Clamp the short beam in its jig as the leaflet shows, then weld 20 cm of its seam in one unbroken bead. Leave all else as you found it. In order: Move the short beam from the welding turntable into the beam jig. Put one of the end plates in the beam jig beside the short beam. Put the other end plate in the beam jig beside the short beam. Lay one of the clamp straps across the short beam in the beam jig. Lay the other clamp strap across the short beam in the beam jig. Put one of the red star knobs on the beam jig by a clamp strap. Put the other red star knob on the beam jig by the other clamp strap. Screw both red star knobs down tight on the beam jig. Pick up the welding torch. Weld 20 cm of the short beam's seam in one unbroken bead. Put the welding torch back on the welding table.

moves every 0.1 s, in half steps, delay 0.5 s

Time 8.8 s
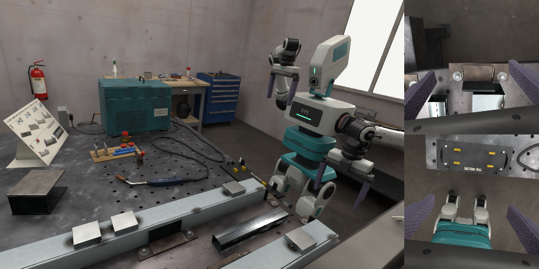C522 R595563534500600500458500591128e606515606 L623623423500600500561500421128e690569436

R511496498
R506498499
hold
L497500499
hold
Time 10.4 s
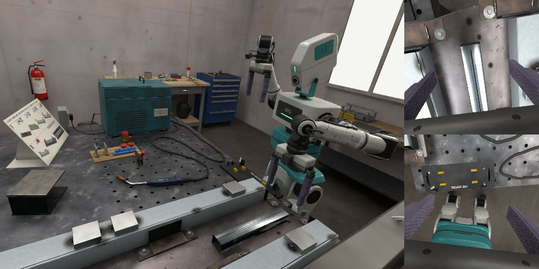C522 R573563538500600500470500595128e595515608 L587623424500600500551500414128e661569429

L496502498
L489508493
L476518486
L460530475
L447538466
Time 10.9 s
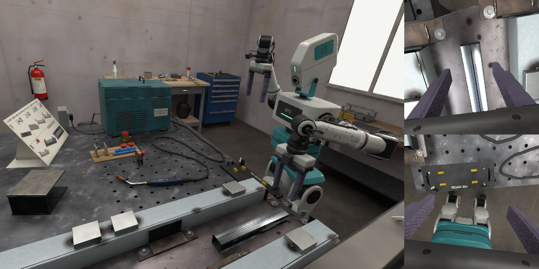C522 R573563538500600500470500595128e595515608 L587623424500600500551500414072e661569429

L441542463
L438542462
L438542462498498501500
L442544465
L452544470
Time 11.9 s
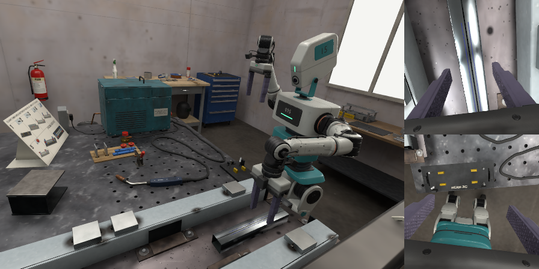C522 R573563538500600500470500595128e595515608 L563641410501600501552500414072e633574437

L502520499
L502510499
L500504500
hold
hold
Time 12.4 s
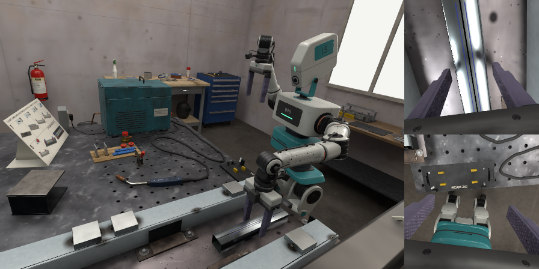C522 R573563538500600500470500595128e595515608 L560652408500600500552500414072e629579439

L500500500500500500462
hold
hold
hold
hold
hold
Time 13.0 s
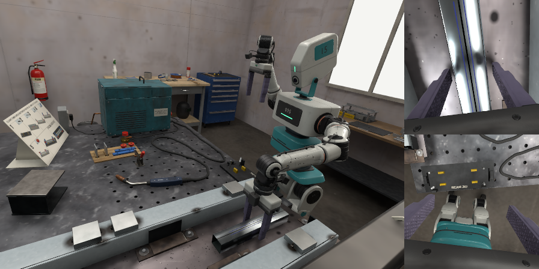C522 R573563538500600500470500595128e595515608 L561654408500600500552500414072e629579439

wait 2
L500494500
L500484500
L500462500
L499438503
L503414510501506502500
L511404514500514500500
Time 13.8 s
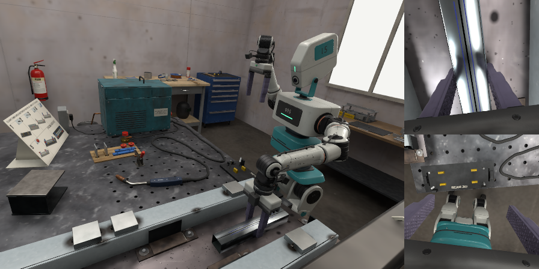C522 R573563538500600500470500595128e595515608 L561654408500600500552500414050e629579439

L519410524500524500500e530456492
L524422530500528500500e535464489
L523444528500524500500e533476490
L517466520500518500500e524486493
L509484511502510499500e511494498
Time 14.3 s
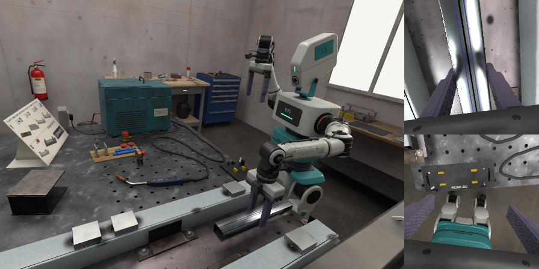C522 R573563538501600500470500595128e595515608 L562637410500600500547500412050e632572438

L502492503e501498502
L500494500500500500500e498498501
Le503498501
hold
hold
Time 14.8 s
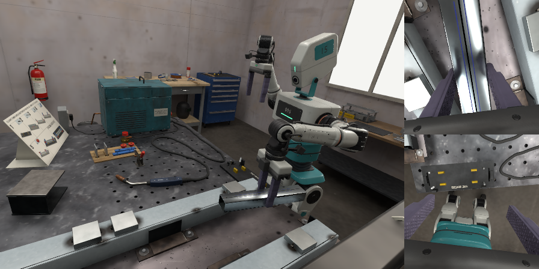C522 R573563538500600500470500595128e595515608 L567625415500600500529500404050e639567435

B496500493
B490500480
L500492504 B483501465
L500492507 B476501453
R503498505 L499494505 B471501443
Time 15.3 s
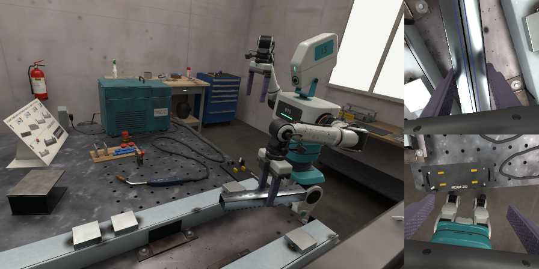C522 R573563538500600500470500595128e595515608 L567625415500600500529500404050e639567436

B468502435
R502500503 B465502429
L500494500 B464502427
B464502428
B466503432
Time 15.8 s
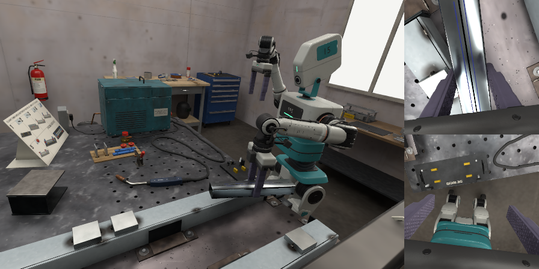C522 R579563551501600500481500598128e606515616 L557625430501600500517500401050e633567440

B470502439
B475502448
B480501458
B486500471
R499500498 L501496497 B493500486
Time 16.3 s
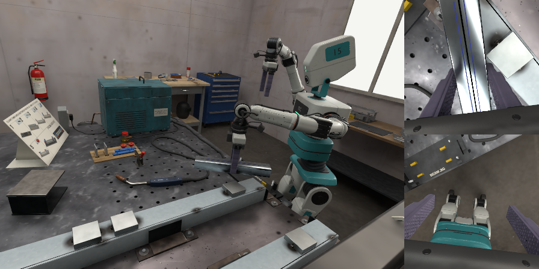C522 R599563580500600499511501599128e647515635 L543625471501600500487500401050e617567460

L502496496
R498500497
hold
hold
hold
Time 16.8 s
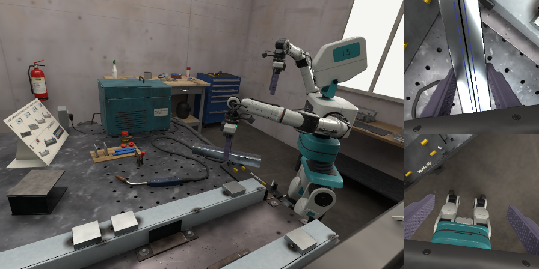C522 R611563591500600499524501597128e665515639 L540625490500600499474500403050e612567469

hold
hold
L511492503500506500500
L522490506500516500500
L537494511501528502500
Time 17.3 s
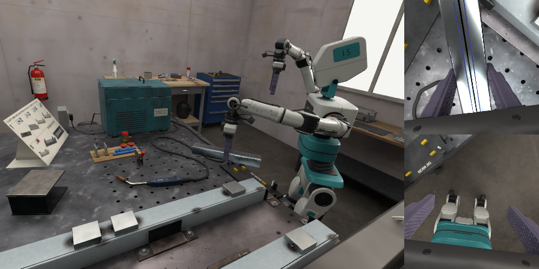C522 R611563591500600500524500597128e666515638 L541625490500600500474500403050e612567469

L551502516501538502500
L565522520500548500500
L573542522501554497500
L569564519501552497500
L561576517502546499500e532526467
L550576514502536499500e524522477
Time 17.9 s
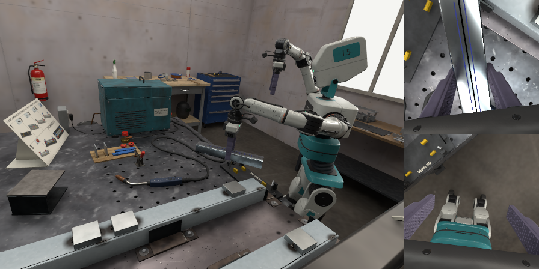C522 R611563591500600499524500597128e666515638 L546625491499600500459499409050e617568462

L539564512499528498500e513516487
L526546508499518498500
L515528505500510500500
L507510500
hold
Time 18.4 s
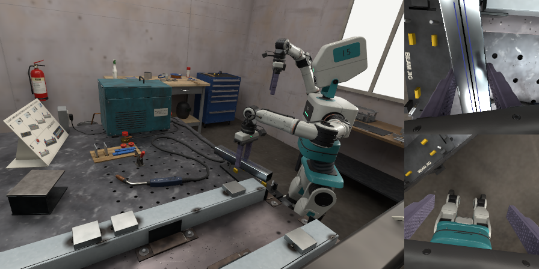C522 R611563591500600499524500597128e666515638 L564641496499600500422500438050e626575452

hold
L506498510
L512500521
L519502540
L525500550
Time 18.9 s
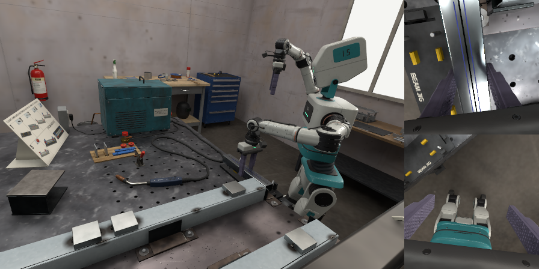C522 R611563591500600500524500597128e666516638 L569651498500600499415499448050e627577451

L528500560503502501500
L530502563
L532504562
L531502561e475492524
L526508552e476494523
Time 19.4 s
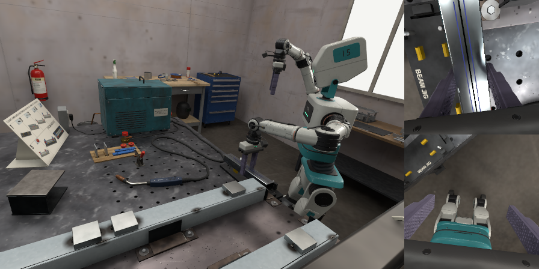C522 R611563590500600500524500597128e666516638 L572652503500600499415500448050e627577452

L521518539e482500517
L513534522e488506512
L505542509
L501542502
L500538500
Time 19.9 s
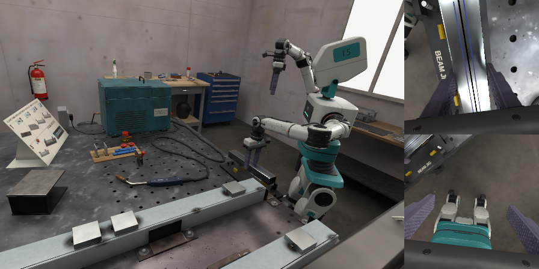C522 R611563591500600500524500597128e666515638 L581655521499600500415499448050e620576457

L500532500
L501526502
L499520498
L502514499
L500508500
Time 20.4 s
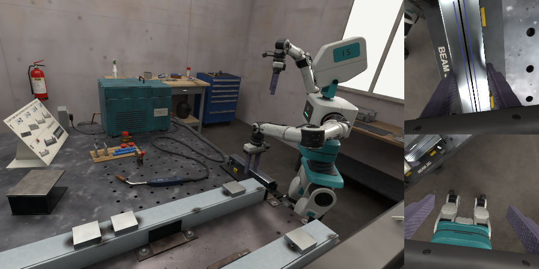C522 R611563591500600500524500597128e666515638 L583666524500600500415500448050e617579460

L500504500
hold
hold
L502498496
L504498495
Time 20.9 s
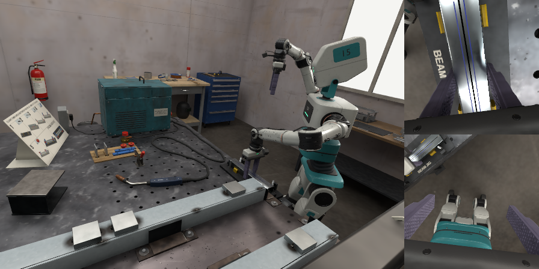C522 R611563591500600500524500597128e666515638 L583673524500600501414500448050e617582461

L505498492
L505498492
hold
L502498499499500498500
hold
hold
